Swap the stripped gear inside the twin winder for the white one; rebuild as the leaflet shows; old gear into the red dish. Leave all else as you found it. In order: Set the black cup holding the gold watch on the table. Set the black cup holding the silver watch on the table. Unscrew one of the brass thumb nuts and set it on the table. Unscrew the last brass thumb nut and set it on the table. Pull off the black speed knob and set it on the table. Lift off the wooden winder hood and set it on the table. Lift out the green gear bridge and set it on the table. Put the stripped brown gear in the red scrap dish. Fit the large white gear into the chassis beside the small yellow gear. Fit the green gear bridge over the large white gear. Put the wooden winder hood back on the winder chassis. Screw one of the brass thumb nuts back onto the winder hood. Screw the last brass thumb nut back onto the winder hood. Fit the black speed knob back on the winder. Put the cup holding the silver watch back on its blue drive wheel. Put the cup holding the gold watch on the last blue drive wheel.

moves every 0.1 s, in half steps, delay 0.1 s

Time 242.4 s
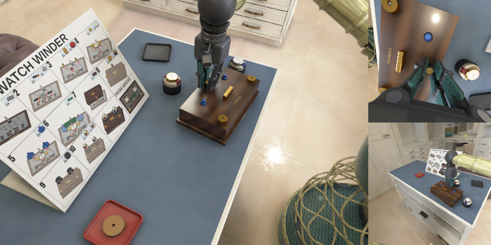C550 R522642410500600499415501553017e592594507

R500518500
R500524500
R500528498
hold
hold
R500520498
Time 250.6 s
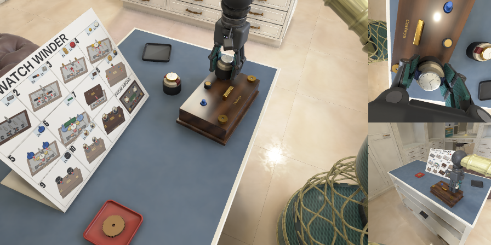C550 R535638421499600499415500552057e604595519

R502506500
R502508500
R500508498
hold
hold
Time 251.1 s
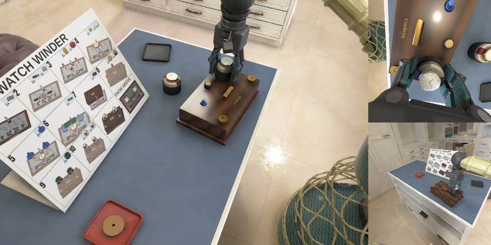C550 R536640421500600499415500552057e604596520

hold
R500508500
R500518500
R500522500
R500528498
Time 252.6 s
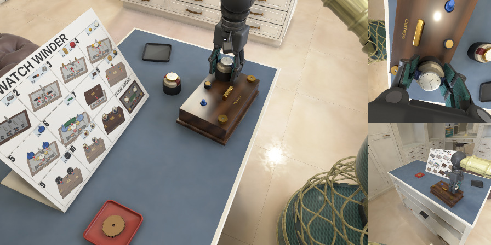C550 R536640421500600499415500552057e603596519

R500502500
R500510500498502500519
R500512500
R500506500500500500500
hold
R502496498
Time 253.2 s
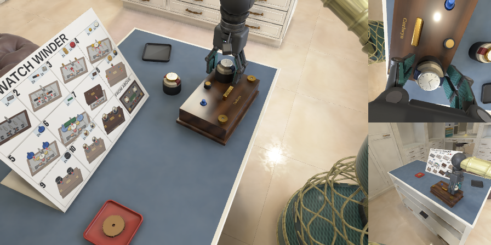C550 R535642421500600498415501553076e603597520

R500480498
R500460498
R498434498
R488420501500500500504
R451442502
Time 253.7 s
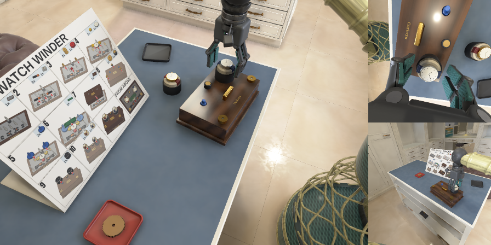C550 R535633421500600498415501553076e604593518

R417478504e461496463
R399502506e452506459
R399510508e454508459
R403520507
R407534506
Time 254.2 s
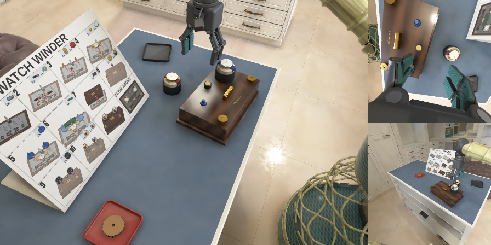C550 R514626422500600498415502553080e595591509

R421554505
R442564505
R468556503
R488540501
R498524498
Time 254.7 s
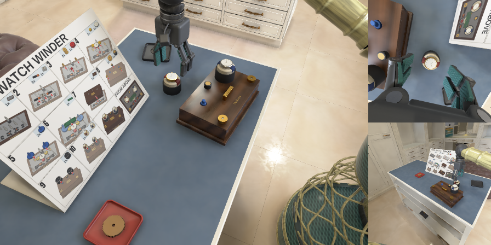C550 R496639424500600498415501553080e586597502

R500514498
hold
hold
hold
hold
hold
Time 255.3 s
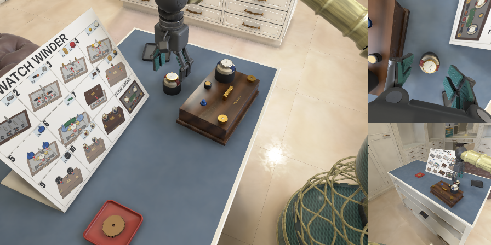C550 R495643424500600498415501553080e586598503

R500516500502500500496
R500534500
R498550500
R500556502e496530511
R500550502
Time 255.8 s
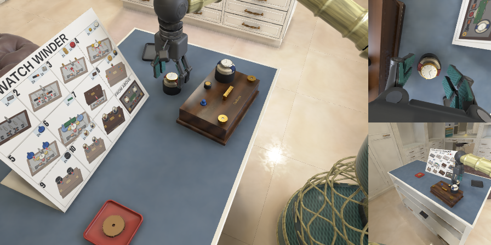C550 R495651424500600499415500553076e585601503

R500536500
R502520498
hold
hold
R500498500500500500468
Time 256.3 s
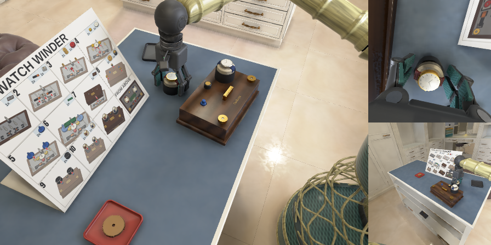C550 R495658424500600499415500553076e585605504

hold
hold
hold
hold
hold
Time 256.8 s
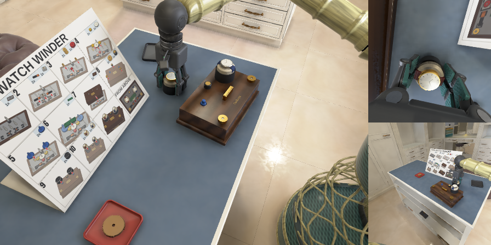C550 R495658424500600499415500553057e585605504

R502482500500500500490
R503460497498500500490
R513434487498500500490
R528420478
R543424464
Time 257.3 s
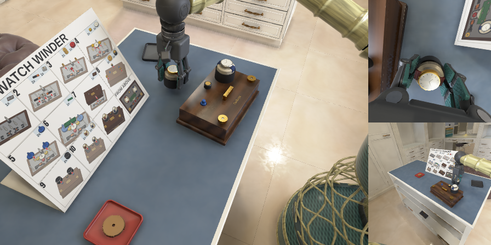C550 R497648422500600498415501553057e586601504

R557438453
R566454445e509476496
R569466442e505480493
R568480444e505482495
R564492447e503486495
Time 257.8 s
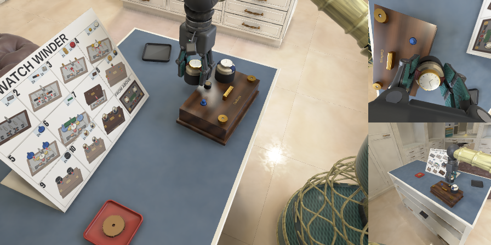C550 R514634409499600498415500553057e589593503

R547506461
R529516475
R515518486
R507512494500498500500
R502506498
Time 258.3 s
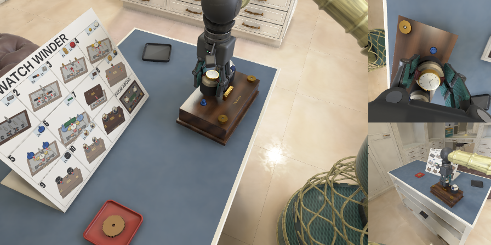C550 R523637401500600498415501553057e589591502

hold
R500500500
R500500500
hold
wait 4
R493498487
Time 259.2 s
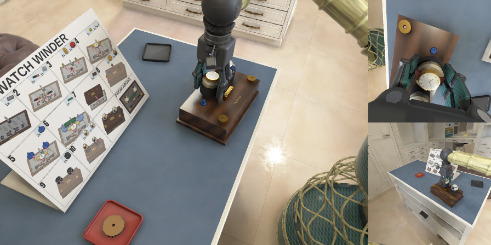C550 R523637401500600499415500552057e589592502

R487500476
R481502467
R481502467
R484500475
R491500486
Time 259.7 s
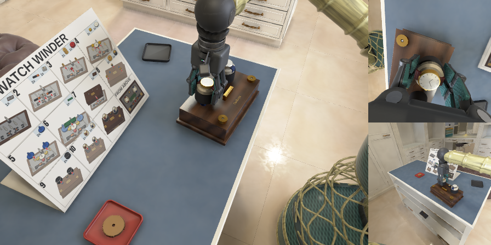C550 R519638394500600499415501552057e585591496

hold
R499500496
R500502498
R500506498
R500510500
